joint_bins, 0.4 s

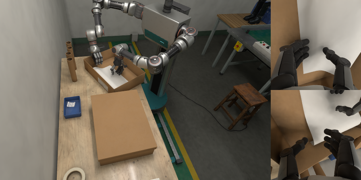R joints 103 55 -123 115 96 -39 -31, 579 -241 91, 17 46 -87, 6 88 47, 46, tips 0 -32 145, 23 31 146, 0 31 146, -23 31 146. L joints 74 2 -91 86 -123 85 81, 497 -93 29, 29 -2 -96, 95 -7 29, 39, tips 0 29 145, 23 -27 146, 0 -27 146, -23 -28 146. Torso joints 701. Base. Camera 1226 753 1022, -53 -43 -73, -70 71 9

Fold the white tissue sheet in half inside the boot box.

128 128 128 128 128 128 128 94 128 128 128 128 128 128 128 128 128 128 128 128 132 127 114 156 90 134 163 86 128 128 128 128 127 128 128 127 128 128 128 128 128 128 128 128
